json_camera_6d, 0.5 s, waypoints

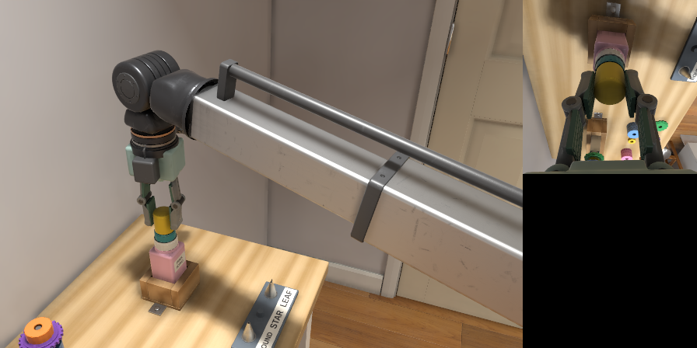R -157 68 780, -1 85 52, 98 13 -18, 30. Base. Camera 1449, 1 -85 -52
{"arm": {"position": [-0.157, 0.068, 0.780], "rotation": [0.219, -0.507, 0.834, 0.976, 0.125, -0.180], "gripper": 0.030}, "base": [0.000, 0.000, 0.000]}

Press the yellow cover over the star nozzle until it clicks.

{"arm": {"position": [-0.156, 0.069, 0.781], "rotation": [0.231, -0.501, 0.834, 0.973, 0.130, -0.191], "gripper": 0.047}, "base": [-0.001, 0.000, 0.000]}
